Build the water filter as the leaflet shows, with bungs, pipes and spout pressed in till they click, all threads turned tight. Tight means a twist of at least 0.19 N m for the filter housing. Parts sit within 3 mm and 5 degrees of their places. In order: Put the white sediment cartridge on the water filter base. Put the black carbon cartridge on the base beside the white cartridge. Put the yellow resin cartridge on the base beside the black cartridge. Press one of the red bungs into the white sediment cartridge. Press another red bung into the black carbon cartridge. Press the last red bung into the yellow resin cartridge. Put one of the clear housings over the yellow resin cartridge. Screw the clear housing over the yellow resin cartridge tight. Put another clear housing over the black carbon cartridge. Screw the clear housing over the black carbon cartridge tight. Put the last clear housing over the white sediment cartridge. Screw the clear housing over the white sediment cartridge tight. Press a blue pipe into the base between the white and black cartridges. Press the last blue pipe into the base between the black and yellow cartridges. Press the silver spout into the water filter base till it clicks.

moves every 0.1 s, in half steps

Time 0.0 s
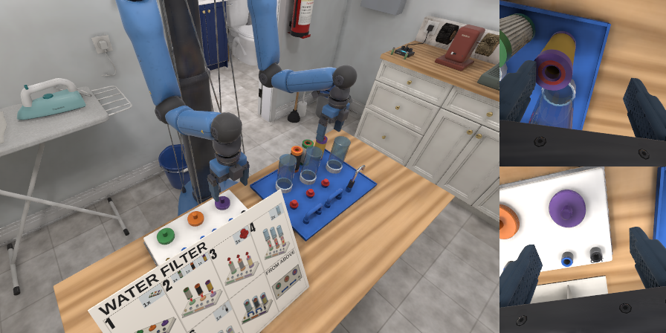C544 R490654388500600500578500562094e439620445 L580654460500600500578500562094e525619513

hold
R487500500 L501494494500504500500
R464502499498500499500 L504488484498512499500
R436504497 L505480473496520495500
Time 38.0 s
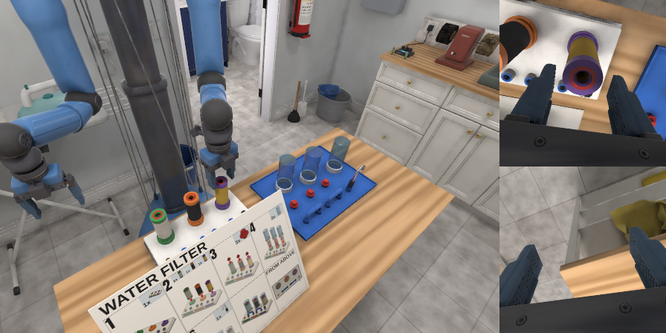C544 R376648365500600500588500547094e372611442 L484645390499600500575501567056e471608466

L546480484500472500474
L555496481500470500500
L556510479500472500500
L546514484500476500500
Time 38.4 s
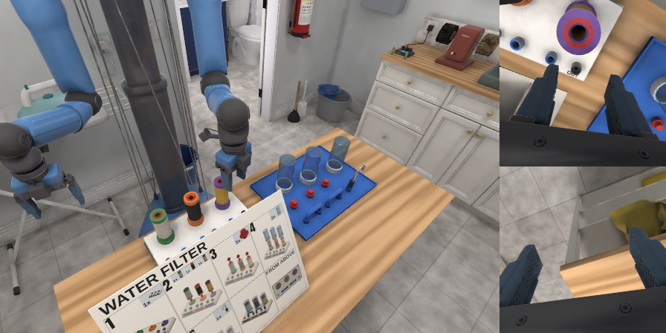C544 R376648365500600500588500547094e372611442 L495644385499600500558501581043e475605460

L534512488500482500500
L535514491501480498500
L546518490501476498500
L558524492500470500500
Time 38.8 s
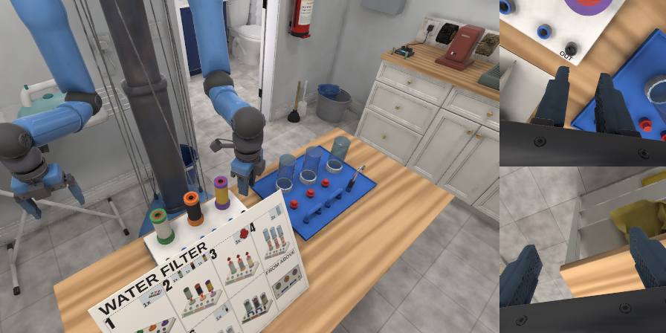C544 R376648365500600500588500547094e372611442 L504647383499600500544500590030e479604457

L568528493498464499500
L570532500500464500500
L571530509500464500500
L568528519501464498500
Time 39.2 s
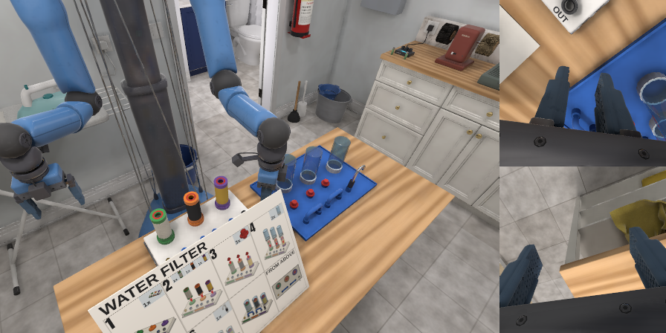C544 R376648365500600500588500547094e372611442 L519654383499600500517500598030e485602454

L566528524501464498500
L564528528498464499500
L562530529498464499500
L557534530501464498500
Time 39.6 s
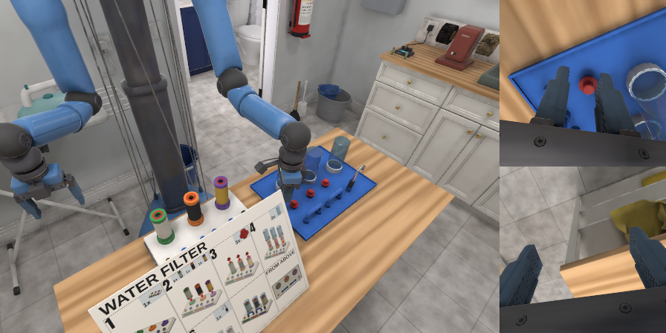C544 R376648365500600500588500547094e372611442 L534661389499600500489500599030e490601456

L551536525501468498500
L533534515500476500500
L516526508500484500500
L507514504500492500500
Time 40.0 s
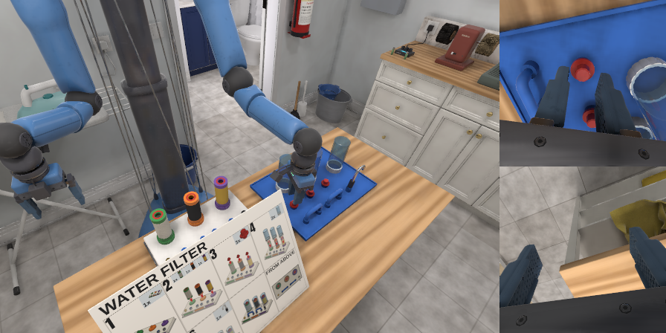C544 R376648365500600500588500547094e372611442 L542668393499600500470500595030e494600456

hold
hold
L498498499
hold
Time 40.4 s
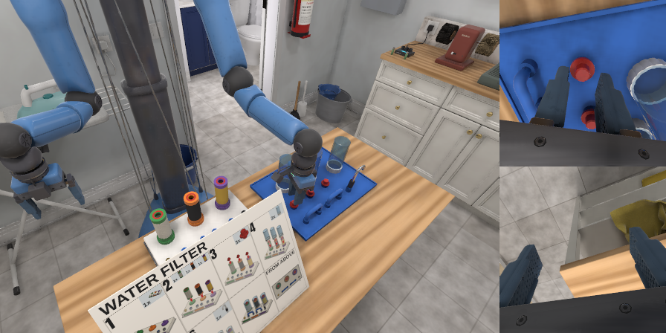C544 R376648365500600500588500547094e372611442 L542669393499600500469500595030e494600456

hold
hold
L498498499
hold
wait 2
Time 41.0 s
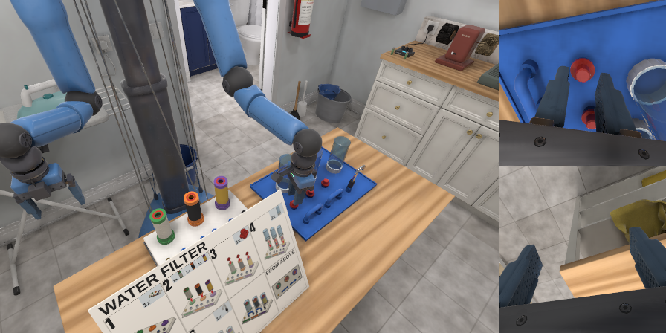C544 R376648365500600500588500547094e372611442 L542669393499600500469500595030e494600456

L501516503501500498500
L503530503
L502530501
L502524501500498500470
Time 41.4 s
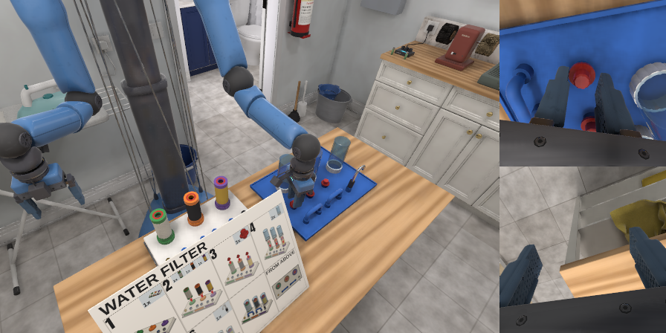C544 R376648365500600500588500547094e372611442 L542674393500600500469500595030e494599455

L500514500
L500504500
L500500500
hold
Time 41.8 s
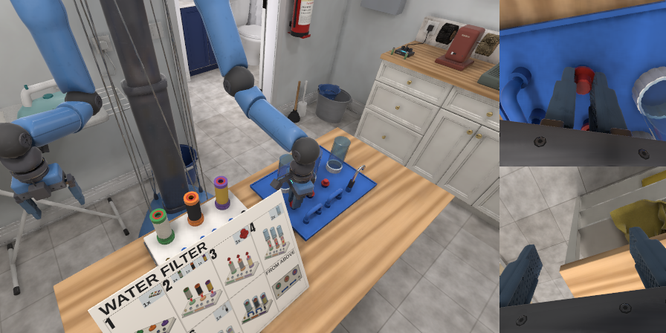C544 R376648365500600500588500547094e372611442 L542676393500600500468500595017e495599454

hold
hold
hold
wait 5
L502484501
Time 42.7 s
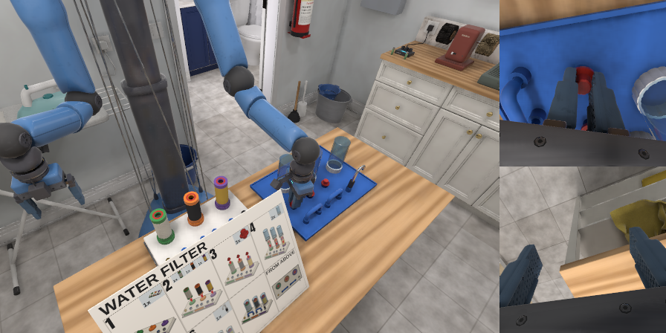C544 R376648365500600500588500547094e372611442 L542675393500600500468500595016e495599454

L498468499
L489460494
L475460485500496500500
L451462471500492500500
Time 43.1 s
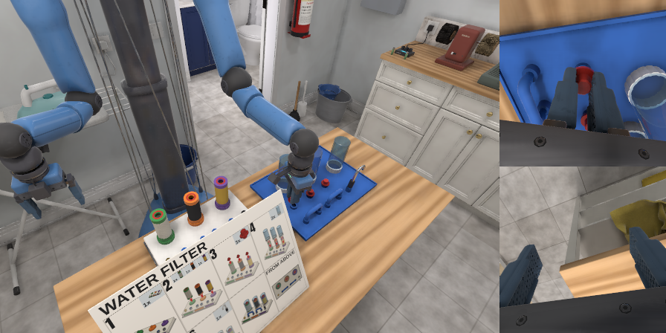C544 R376648365500600500588500547094e372611442 L538667390500600500466500594016e493600455

L429464455500492500500
L419466447500492500500
L415468446500492500500
L414470448500490500500
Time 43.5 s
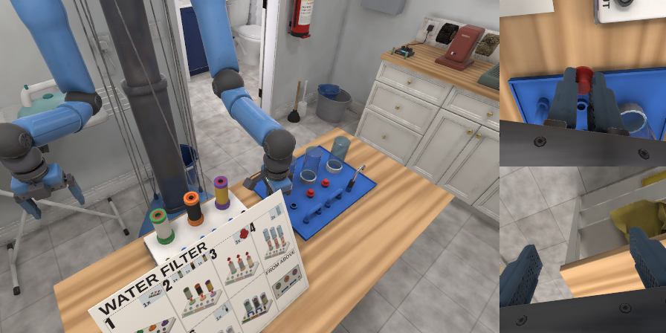C544 R376648365500600500588500547094e372611442 L520659379501600500460500592016e486600452

L415468450500490500500
L412468454499492502500
L409470457499492502500
L407470462500490500500
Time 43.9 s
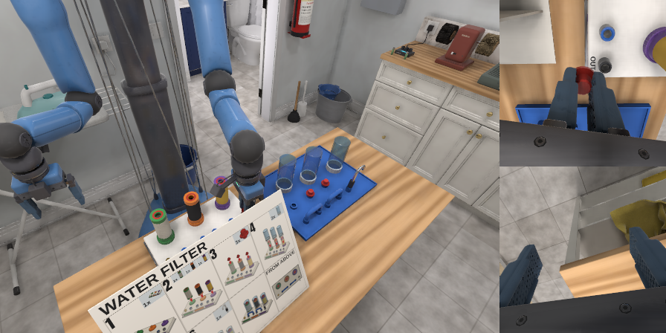C544 R376648365500600500588500547094e372611442 L500652369501600500454500589016e480599446

L406468466500490500500
L404468472499492502500
L402468478499492502500
L403468482500490500500
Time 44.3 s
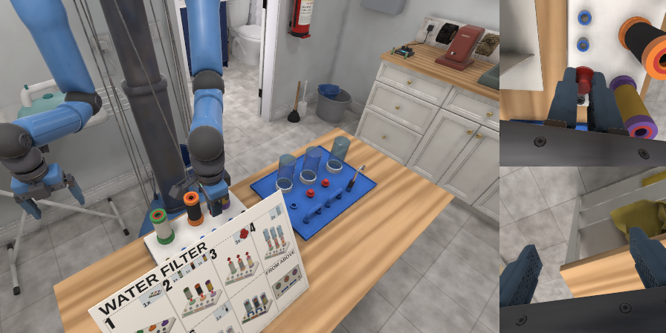C544 R376648365500600500588500547094e372611442 L478645363501600500447500585016e472597442

L401470486500490500500
L400470490500492500500
L400470490500492500500
L405474489499490502500
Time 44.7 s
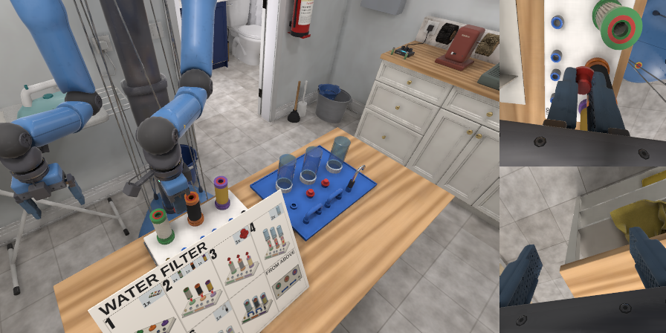C544 R376648365500600500588500547094e372611442 L456639360501600500441501581016e463595439

L412482492499492502500
L436498495500494500500
L465514499500496500500
L485512499
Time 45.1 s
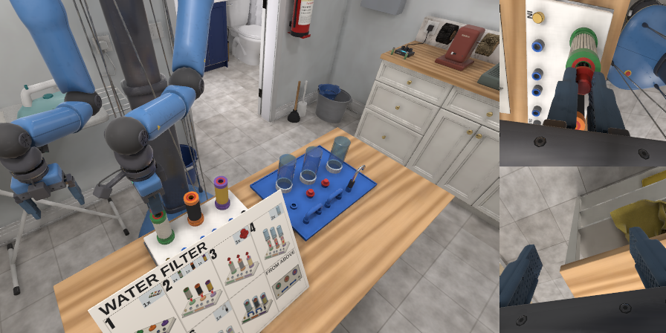C544 R376648365500600500588500547094e372611442 L444639359501600500438501579016e457593437

hold
L500500500
hold
L500502500
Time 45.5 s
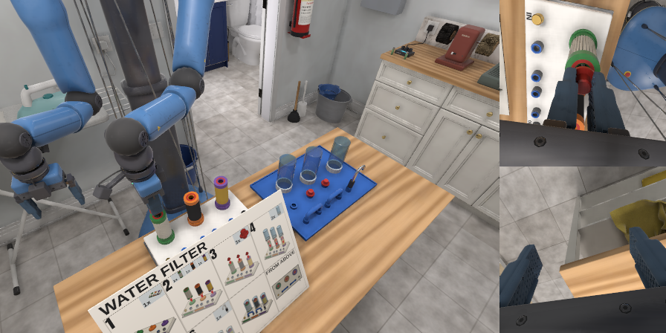C544 R376648365500600500588500547094e372611442 L444639359501600500438501579016e457593437

L500510500502500501500
L502518501
L502522501
L500522500
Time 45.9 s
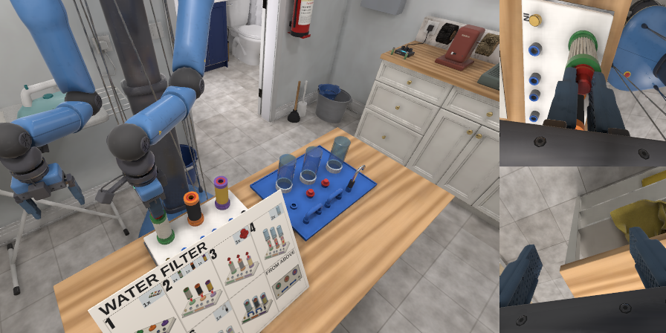C544 R376648365500600500588500547094e372611442 L444643359500600501438500579016e457593437

L500528500
L502536501
L502544501
L502552501
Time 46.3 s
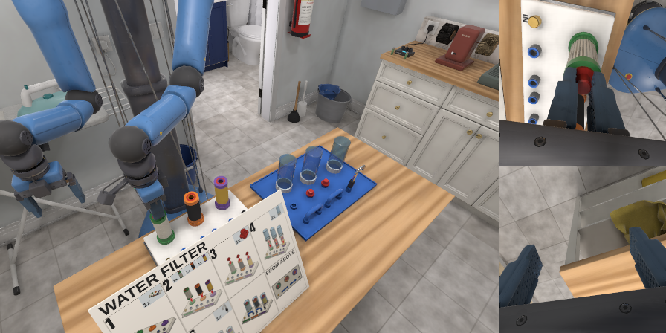C544 R376648366500600499588500547094e372611442 L444645359501600499438501579017e457592436

L502546501504500499500
hold
hold
L501532503
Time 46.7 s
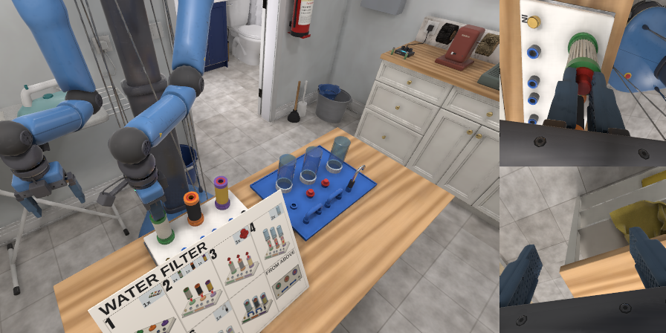C544 R376648366500600499588500547094e372611442 L443645359500600500438500579016e457592436

L501520503
L502510501
L502500501503500499512
L501498503
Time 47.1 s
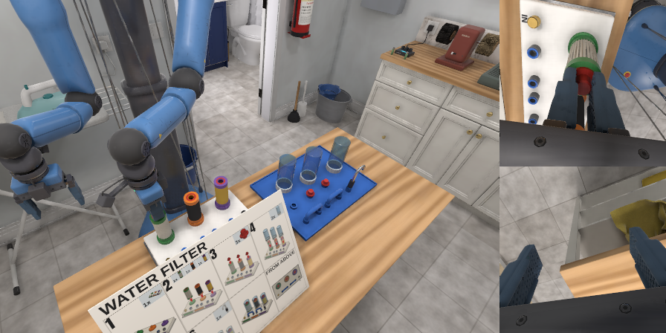C544 R376648364500600500588500547094e372611442 L443645358501600501438499579016e457593436

hold
hold
hold
L500500500
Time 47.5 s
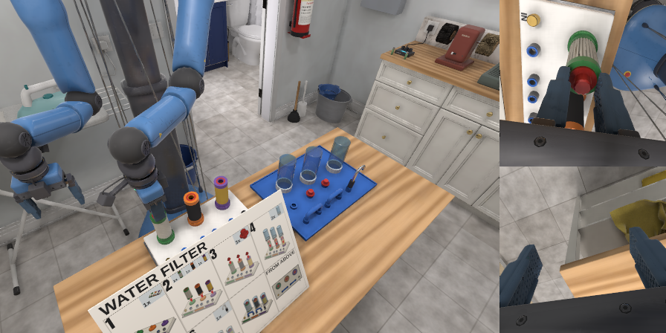C544 R376648365500600500588500547094e372611442 L444645359501600501438500579028e457593437

R500500500
hold
hold
hold
hold
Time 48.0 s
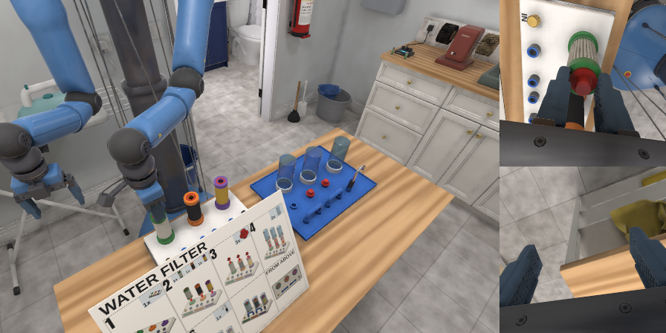C544 R376648365500600500588500547094e372611442 L444645359501600501438500579028e457593437

L502484501
L502468501
L512458502500496500500
L528456505502492501500
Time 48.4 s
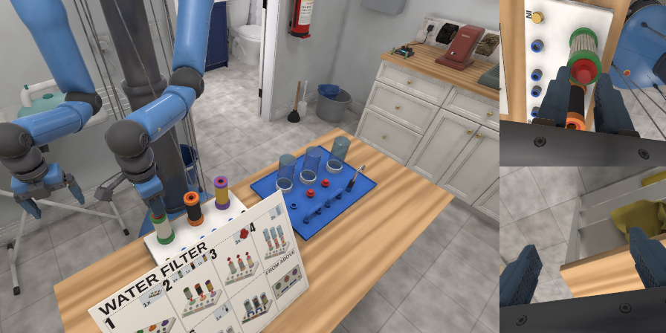C544 R376648365500600500588500547094e372611442 L445639359501600501437500578028e458592436

L559464512502488501500
L589476517500486500500
L605492521503486499500
L607504521503486499500
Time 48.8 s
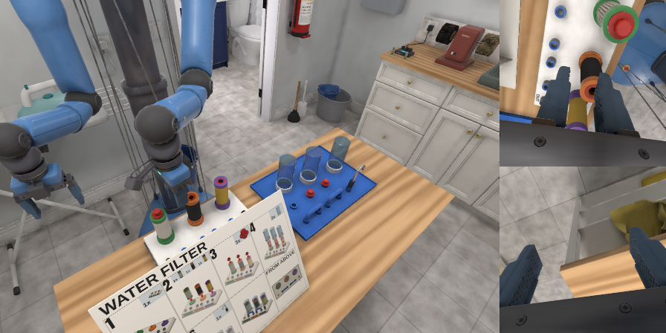C544 R376648365500600500588500547094e372611442 L462633362501600502430499571028e465594438

L607510521503486499500
L606512523503484499500
L604512524501484498500
L602512528501486498500
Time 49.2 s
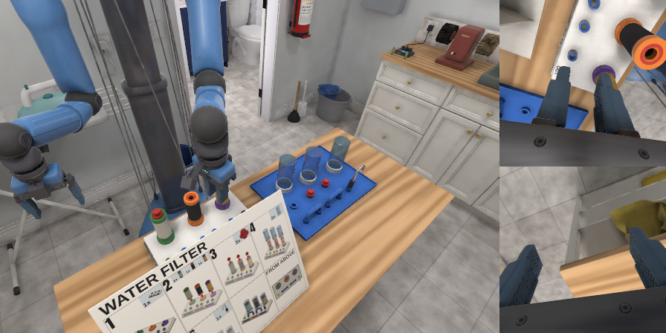C544 R376648365500600500588500547094e372611442 L486636367501600503422498562028e474597442

L603512533503486499500
L604512537503484499500
L602512543501484498500
L599512546501486498500
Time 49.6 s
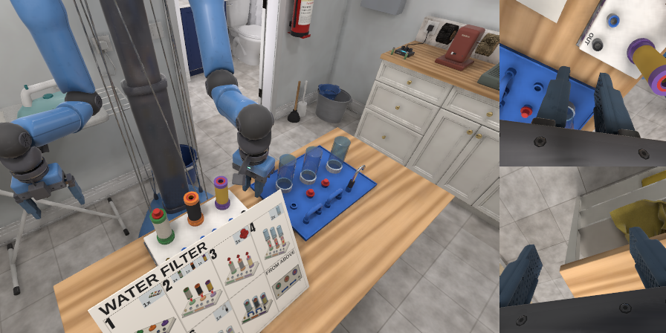C544 R376648365500600500588500547094e372611442 L509638376501600505415498552028e483598446

L594512546501486498500
L587512548503486499500
L570510543503488499500
L554506533501490498500
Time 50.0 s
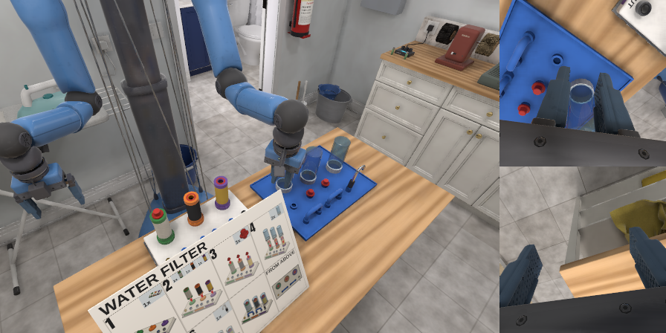C544 R376648365500600500588500547094e372611442 L528641386500600506410498543028e490599450

L547506529501492498500
L549508531501492498500
L562518542501490498500
L576530551501488498500
